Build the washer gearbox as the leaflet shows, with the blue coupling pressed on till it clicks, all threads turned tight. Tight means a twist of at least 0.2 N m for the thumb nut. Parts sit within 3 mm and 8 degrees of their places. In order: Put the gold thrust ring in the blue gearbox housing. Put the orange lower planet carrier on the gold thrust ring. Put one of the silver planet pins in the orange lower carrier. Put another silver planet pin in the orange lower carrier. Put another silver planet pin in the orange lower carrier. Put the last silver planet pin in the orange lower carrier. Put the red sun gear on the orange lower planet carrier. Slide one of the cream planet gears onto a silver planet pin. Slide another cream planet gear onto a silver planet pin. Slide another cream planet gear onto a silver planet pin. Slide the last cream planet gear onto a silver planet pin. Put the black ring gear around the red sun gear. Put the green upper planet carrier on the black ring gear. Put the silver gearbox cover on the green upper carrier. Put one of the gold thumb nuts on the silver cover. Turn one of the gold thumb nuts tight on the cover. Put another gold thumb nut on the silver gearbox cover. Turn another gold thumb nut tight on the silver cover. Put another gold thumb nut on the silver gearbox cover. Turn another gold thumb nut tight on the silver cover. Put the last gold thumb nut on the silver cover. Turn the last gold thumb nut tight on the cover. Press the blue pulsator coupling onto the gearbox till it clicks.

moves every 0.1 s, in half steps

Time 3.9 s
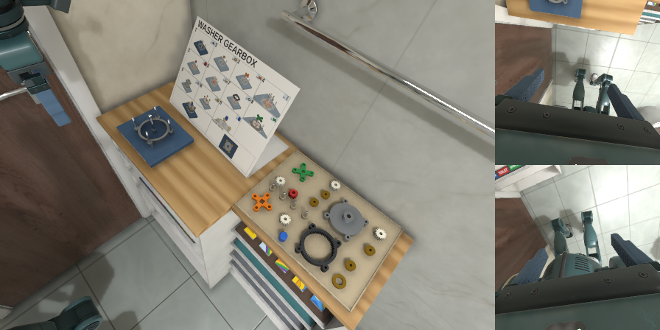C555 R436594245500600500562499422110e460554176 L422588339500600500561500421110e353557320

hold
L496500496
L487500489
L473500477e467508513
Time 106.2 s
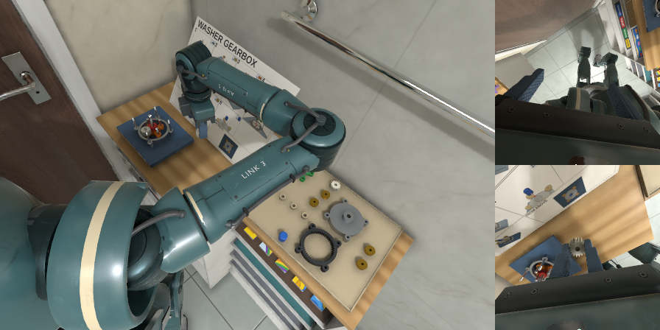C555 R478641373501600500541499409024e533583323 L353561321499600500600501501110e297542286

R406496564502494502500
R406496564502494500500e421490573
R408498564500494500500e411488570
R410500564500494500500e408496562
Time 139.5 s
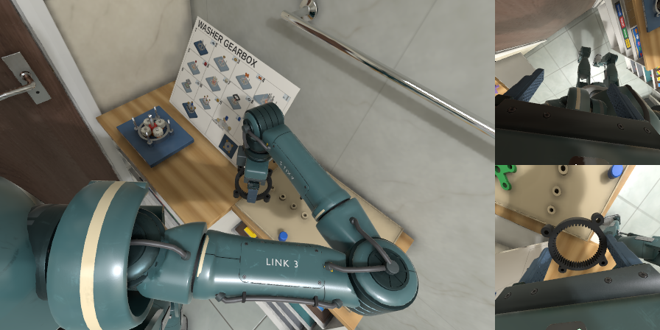C555 R516646336501600499489500401093e549591269 L353561321499600500600501501110e297542286

R411486568502472502500
R411486568502472502500
R412488567500470502500
R412486567500470500500e468478618
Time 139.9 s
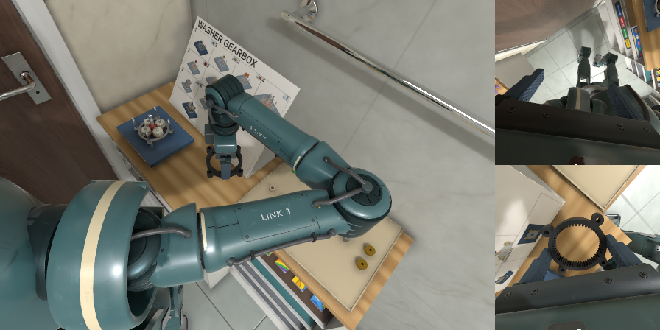C555 R494643352500600500513500401093e547587295 L353561321499600500600501501110e297542286

R411486568500470500500e459472613
R410486566500470500500e453480605
R410488566500470502500e446484598
R410492566500470502500
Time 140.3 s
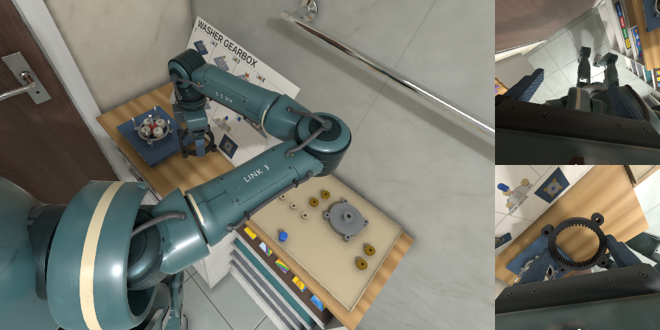C555 R475640366500600499535499406093e536583318 L353561321499600500600501501110e297541286

R412494567502470500500
R411496568502470500500
R410498566502472502500
R410498566500472502500
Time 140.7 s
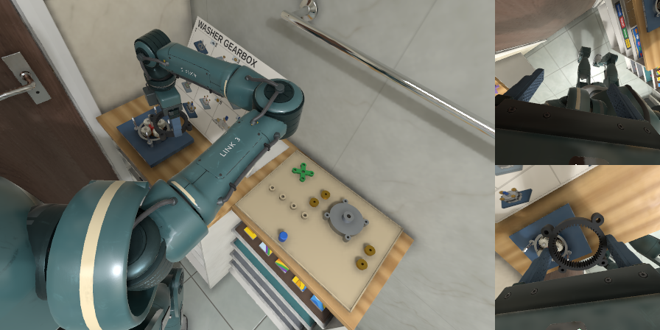C555 R456640380500600500554500416093e520582336 L353561321499600500600501501110e297541286

R414498565500472500500
R420504561500472500500
R437520549502478502500
R461536532502486502500
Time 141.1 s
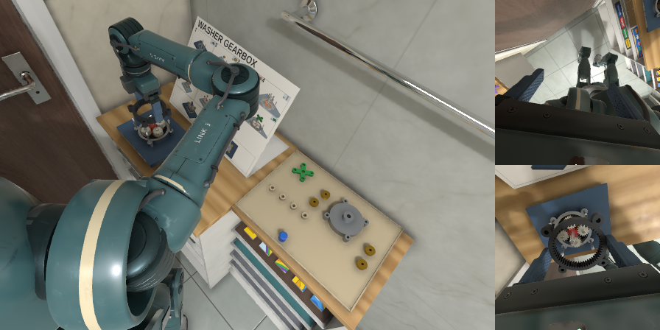C555 R441642392500600499568500427093e502583347 L353561321499600500600501501110e297541286

R484538516e477510510
R496528504e494504503
Re502506500
R502504500
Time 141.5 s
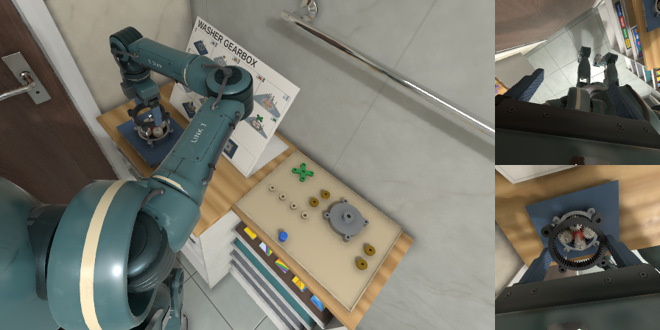C555 R439647393500600500569500428093e499585348 L353561321499600500600501501110e297542286

hold
hold
R500500500502498500500
R500502498
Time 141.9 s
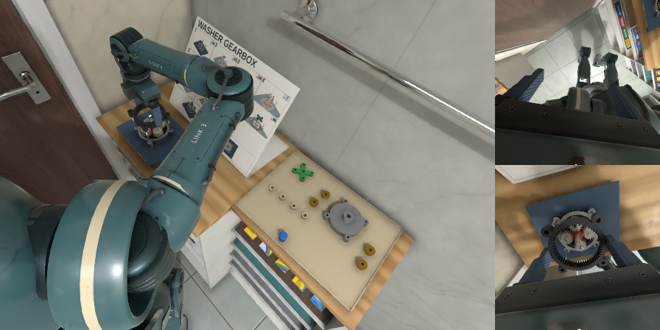C555 R439648393500600501570501429093e499585348 L353561321499600500600501501110e297542286

R500506498
R500510500
R500510500
R500508500
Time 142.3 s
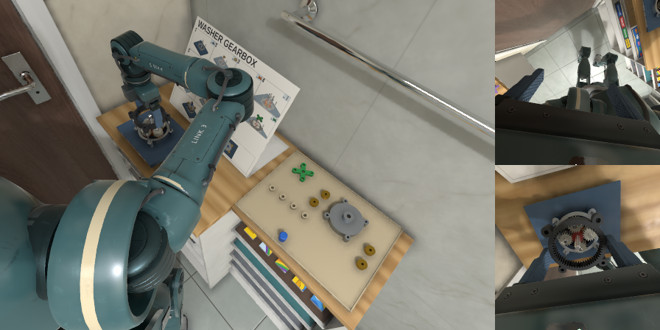C555 R439649393500600501570500429093e500586348 L353561321499600500600501501110e297542286

R500508500
R500508500
hold
hold
hold
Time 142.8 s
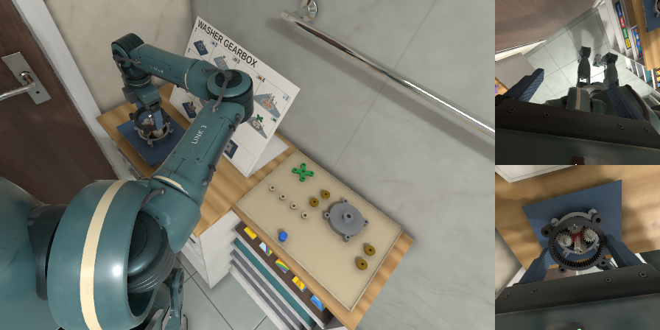C555 R439651393500600501570501429093e500587348 L353561321500600500600500501110e297542286

R500510500
R500522500
R500538500500500498500
R500544502
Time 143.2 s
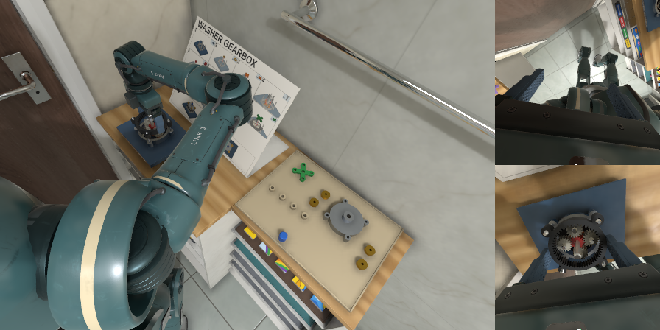C555 R439657393501600500570500429093e499589348 L353561321499600500600501501110e297542286

R500538500
R500526500502500500510
R500512500500500500507
R500504500
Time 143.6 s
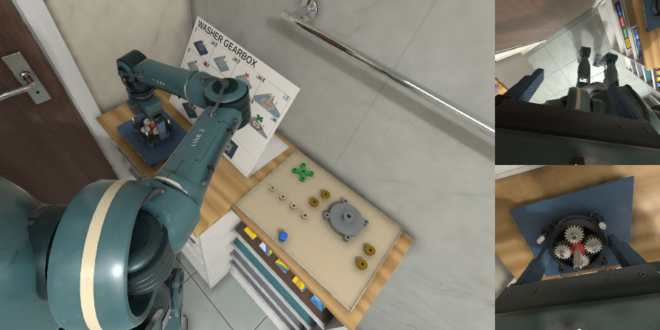C555 R439661393501600501570500429100e498592349 L353561321499600500600501501110e297542286

hold
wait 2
R500490500
R500478500
R500456500
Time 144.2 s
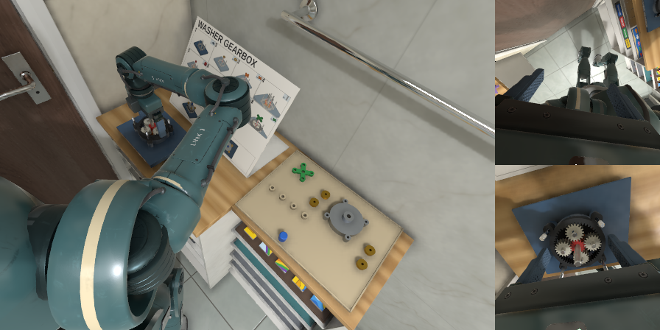C555 R439658393501600500570500429100e499591348 L353561321499600500600501501110e297542286

R500438498500500500460
R506422495500500500460
R517422488500500500460
R545446471500502500463
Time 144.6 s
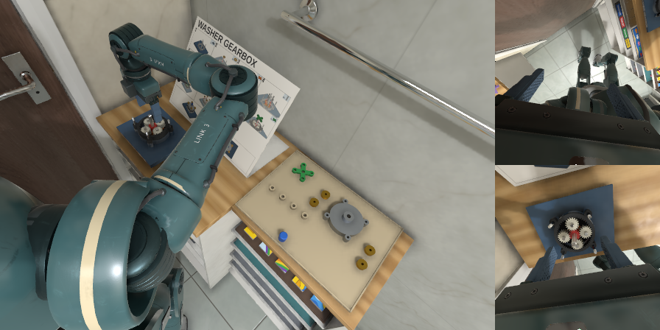C555 R442643391501600501570500428072e501584347 L353561321500600500600500501110e297542286

R573478452e580484458
R591498442500504500500e593492444
R592504438e588498439
R590506438500504500500
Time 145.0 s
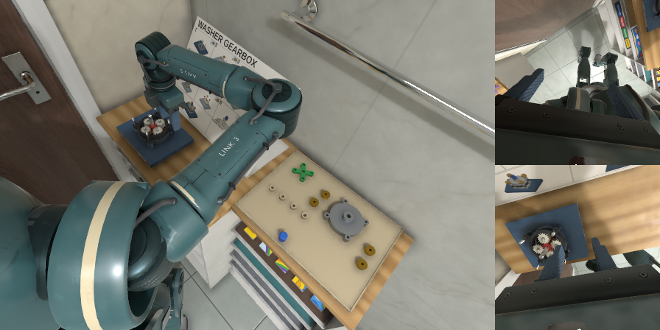C555 R460642378500600501568501427048e519582336 L353561321500600500600500501110e297542286

R592510438
R592512440498504500500
R594512438
R592512438498504498500
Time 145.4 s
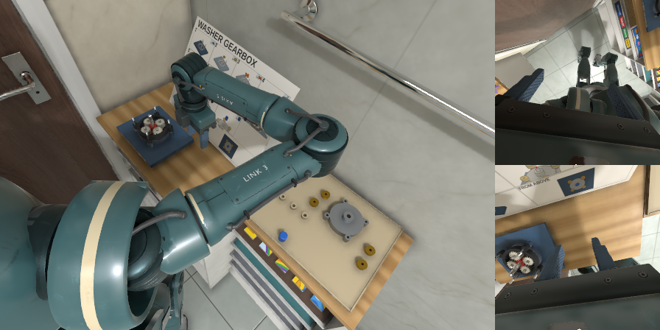C555 R480644365500600501566501425048e536584319 L353561321500600500600500501110e297542286

R592514438
R592514438498504500500
R592512440
R592512440500504500500
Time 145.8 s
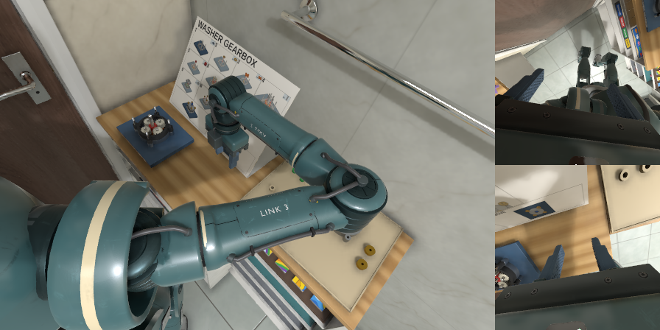C555 R500647352500600501564501423048e546588297 L353561321500600500600500501110e297542286

R590514440
R590514438500504498500
R592514440
R595514448498504500500e494514406
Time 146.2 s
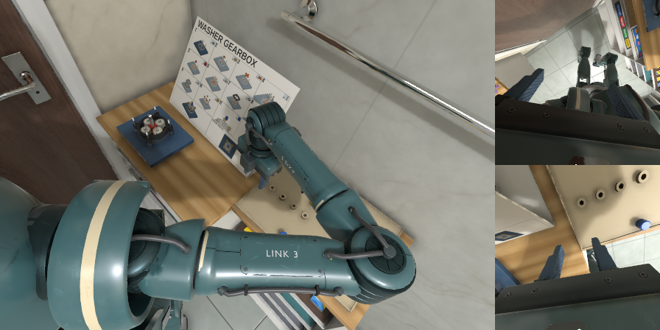C555 R517649341500600501563501422048e549590273 L353561321500600500600500501110e297542286

R600514459498504500500e492514422
R601516484500504500500e493508456
R602518510500504498500e499498490
R591518541500504498500e504498534
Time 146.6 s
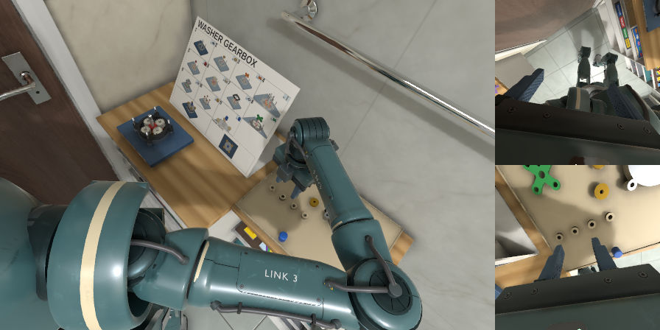C555 R541653338500600500560500420048e548592263 L353561321500600500600500501110e297542286

R579518568500504500500
R563516588500504500500
R550516593500504498500
R537524581500504498500
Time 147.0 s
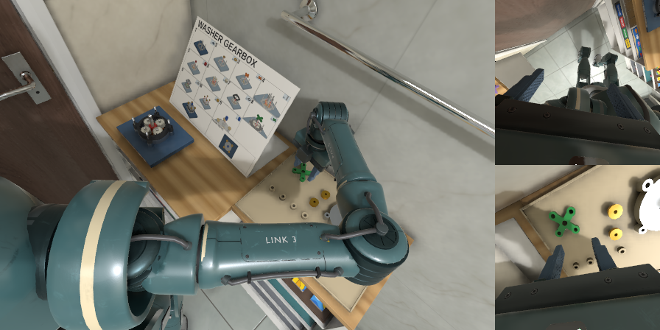C555 R554657355500600500558500418048e549590279 L353561321500600500600500501110e297542286

R525534562
R514534537
R504524518
R500512504
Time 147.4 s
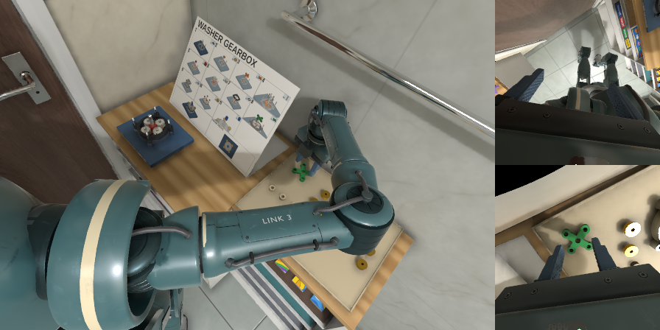C555 R557663362500600499557499418048e548590290 L353561321500600500600500501110e297542286

hold
hold
hold
R500510500
R500518500502500500500
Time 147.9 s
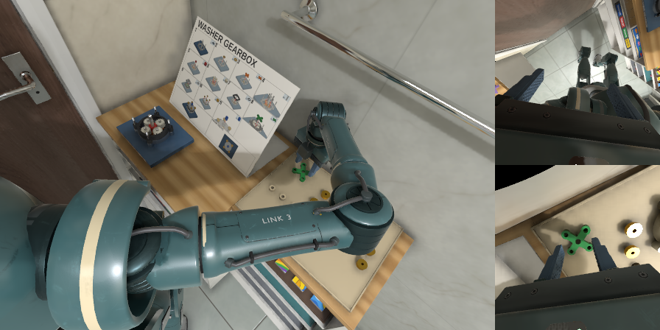C555 R557664362500600500557500418048e548590290 L353561321500600500600500501110e297542286

R500528500
R500530500
R500522500500498500500
R500512500
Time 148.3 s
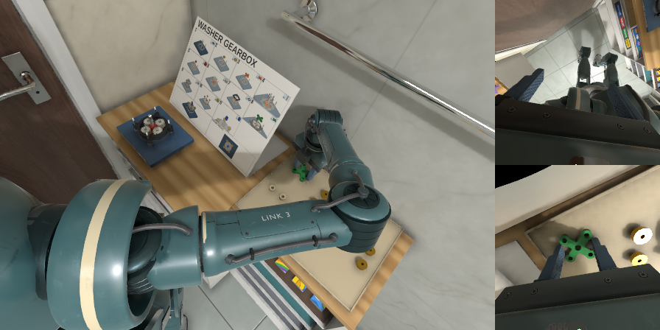C555 R557670362500600500558500418048e548591291 L353561321499600500600501501110e297542286

hold
R500502500
R500502500500500500478
hold
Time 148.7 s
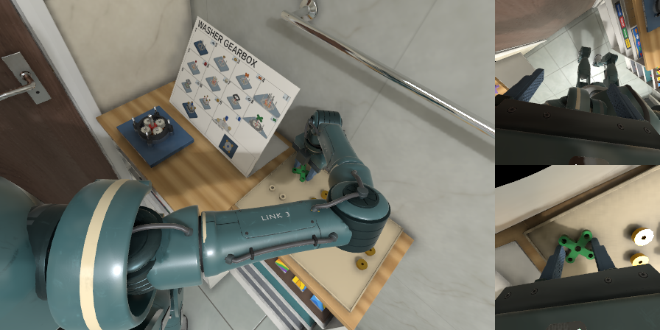C555 R557670362500600500558500418046e548591291 L353561321499600500600501501110e297542286

hold
hold
hold
hold
R500490500
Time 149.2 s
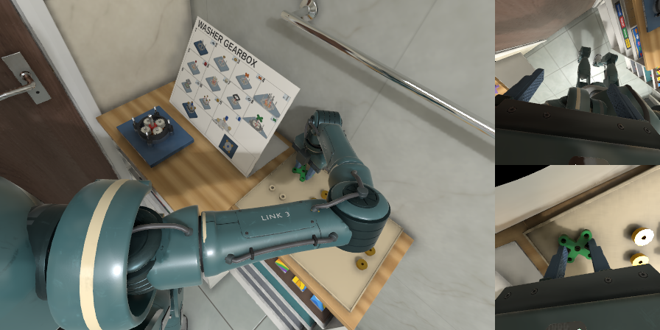C555 R557670361500600500558500418037e548591291 L353561321499600500600501501110e297542286

R500476500
R500458500
R498442498
R489436487500502500500
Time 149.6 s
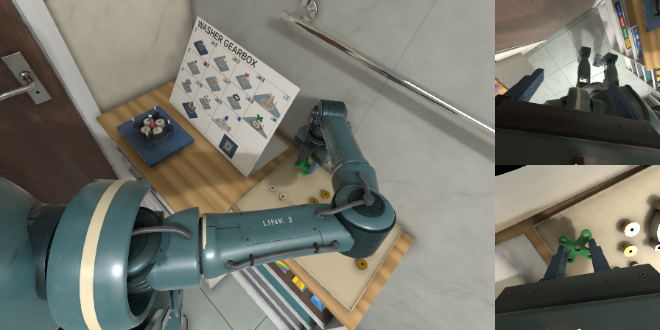C555 R556660361501600501558500418037e548590288 L353561321499600500600501501110e297542286

R475440474500504500500
R455458454500508500500
R437474438498512500500
R423484434498514500500
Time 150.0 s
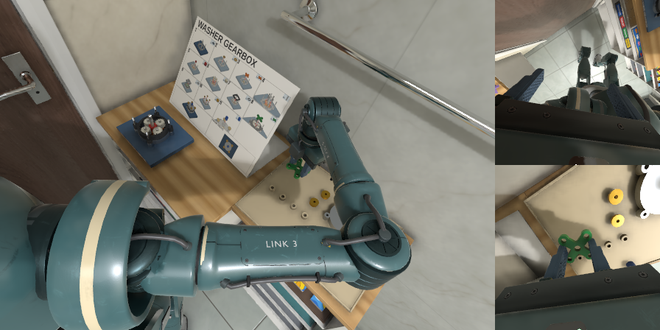C555 R548652353501600501553500415037e549590278 L353561321499600500600501501110e297542286

R411484441498516500500e497508448
R401486458498516502500e497510470
R395486477498518502500
R392486501498518502500
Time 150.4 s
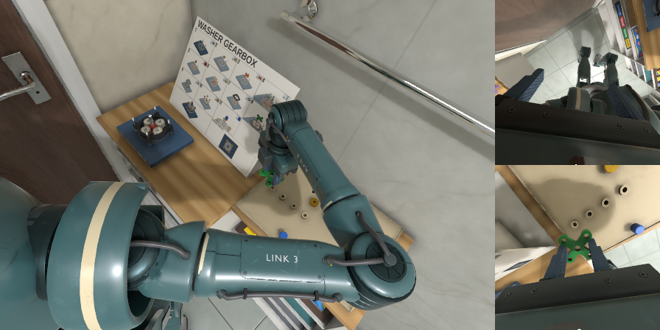C555 R525648343501600500541500409037e549591271 L353561321499600500600501501110e297542286

R392484521500516500500
R397486539500516500500
R403486550500516502500
R403486556500514502500
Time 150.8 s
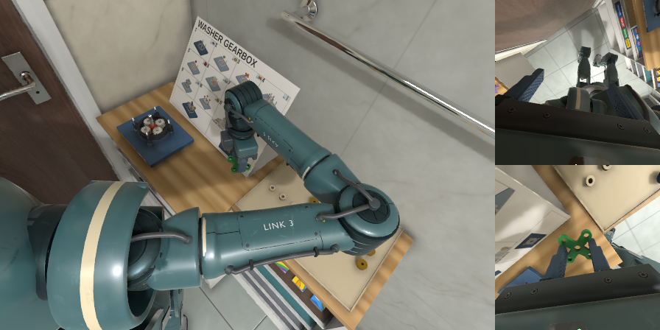C555 R504645352501600500530500405037e548588288 L353561321499600500600501501110e297542286

R405486558500514502500
R408486560500514502500e463480606
R408486560500514500500e453476605
R408486560500514500500e448478598
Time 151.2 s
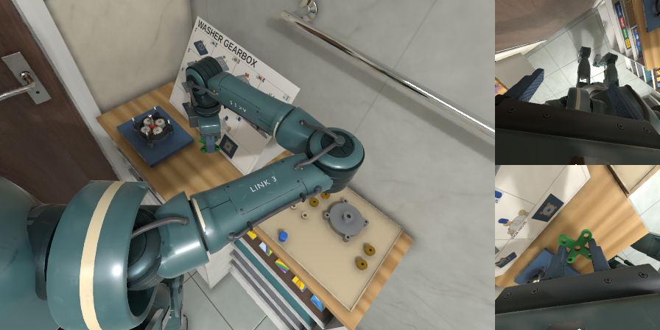C555 R484643364501600500520499402037e540584311 L353561321499600500600501501110e297541286

R407488558502514500500e441482591
R405488558502514502500
R409492558500512502500
R409494558500512502500
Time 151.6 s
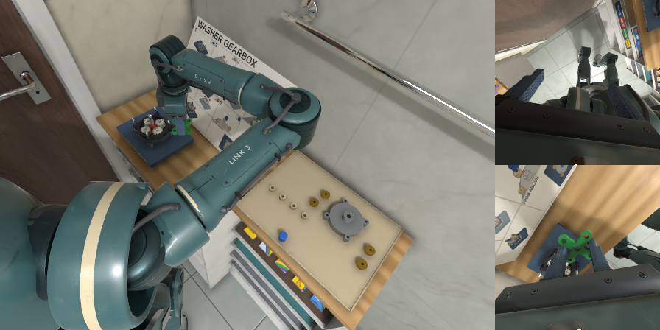C555 R467641375501600500512500401037e526581330 L353561321499600500600501501110e297542286

R407496558500514500500
R406498560502514500500
R411502557502512500500
R428512546502510502500
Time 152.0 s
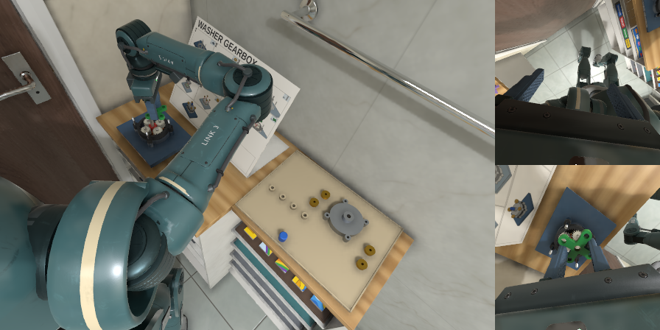C555 R447640388501600500502500400037e507581344 L353561321499600500600501501110e297542286

R445522536502508502500
R470526521
R489522507500502500500
R500514500
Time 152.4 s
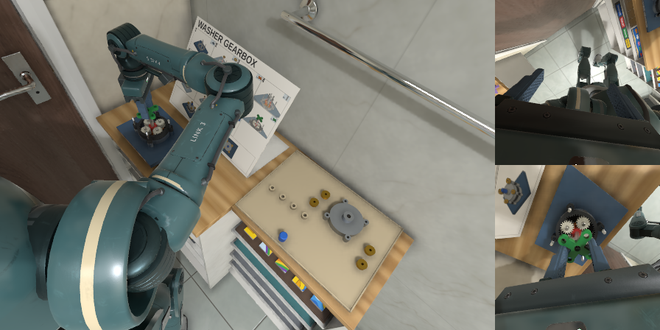C555 R439645392500600500498500400037e499584348 L353561321499600500600501501110e297542286

hold
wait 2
R502502502
R502504502502500498500
R502508502
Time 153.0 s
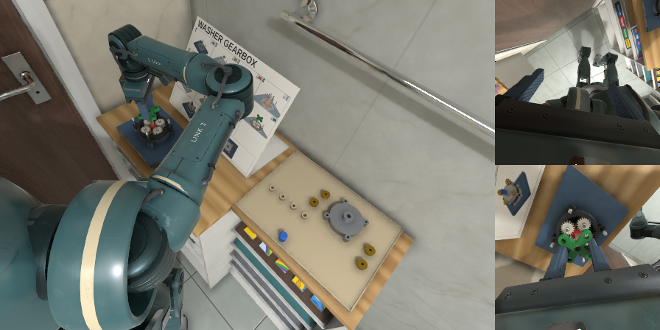C555 R439646393501600500498501400037e499584348 L353561321499600500600501501110e297542286

R500510500
R500514500
R500516500
R500524500
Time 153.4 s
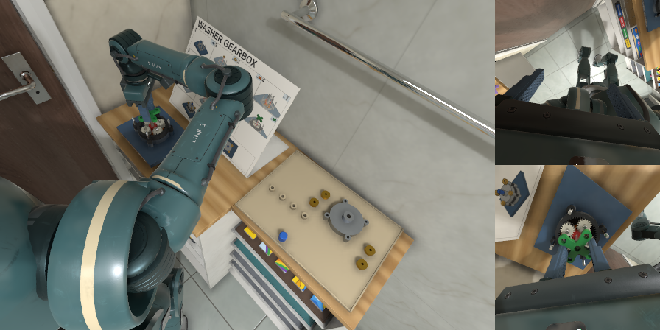C555 R439649393501600501498501400037e499585348 L353561321500600500600500501110e297542286

R500532500
R500532500
R500522500
R500512500
